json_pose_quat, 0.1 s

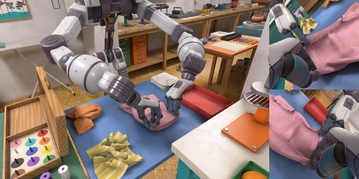R 852 -264 53, 18 1 -98, 4 100 2, 0, tips 21 54 151, 29 71 155, 6 67 152. L 851 -101 50, 17 0 -99, -3 100 -1, 0, tips 22 -53 151, 25 -72 155, 6 -65 153. Base. Camera 1302 -621 585, -73 46 -51, 55 83 -5
{"right": {"position": [0.852, -0.264, 0.053], "rotation": [0.092, 0.021, 0.996, 0.009], "gripper": 0.000, "thumb": [0.021, 0.054, 0.151], "index": [0.029, 0.071, 0.155], "middle": [0.006, 0.067, 0.152]}, "left": {"position": [0.851, -0.101, 0.050], "rotation": [0.085, -0.014, 0.996, -0.002], "gripper": 0.000, "thumb": [0.022, -0.053, 0.151], "index": [0.025, -0.072, 0.155], "middle": [0.006, -0.065, 0.153]}, "base": [0.000, 0.000, 0.000]}

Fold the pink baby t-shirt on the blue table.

{"right": {"position": [0.863, -0.264, 0.040], "rotation": [0.074, 0.021, 0.997, 0.008], "thumb": [0.025, 0.080, 0.138], "index": [0.029, 0.047, 0.144], "middle": [0.007, 0.059, 0.149]}, "left": {"position": [0.863, -0.102, 0.038], "rotation": [0.067, -0.018, 0.998, 0.003], "thumb": [0.026, -0.082, 0.137], "index": [0.029, -0.047, 0.145], "middle": [0.007, -0.058, 0.149]}}
